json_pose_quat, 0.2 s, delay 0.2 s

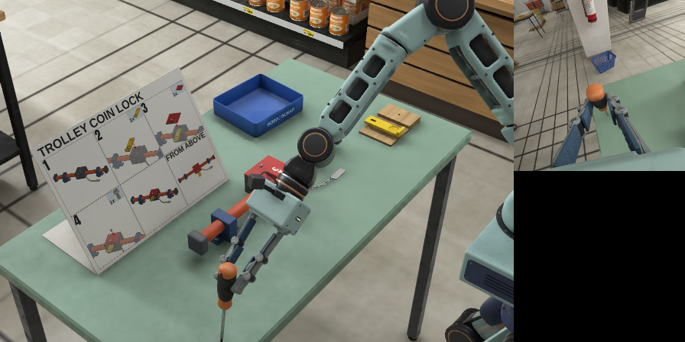R 385 512 1027, 7 78 -62, 100 -8 1, 31. Base. Camera -248 1197 2025, 50 -60 -63, -77 -64 -1
{"arm": {"position": [0.385, 0.512, 1.027], "rotation": [0.293, -0.658, -0.612, -0.325], "gripper": 0.031}, "base": [0.000, 0.000, 0.000]}

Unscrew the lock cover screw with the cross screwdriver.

{"arm": {"position": [0.383, 0.516, 1.021], "rotation": [0.191, -0.705, -0.652, -0.204], "gripper": 0.022}}
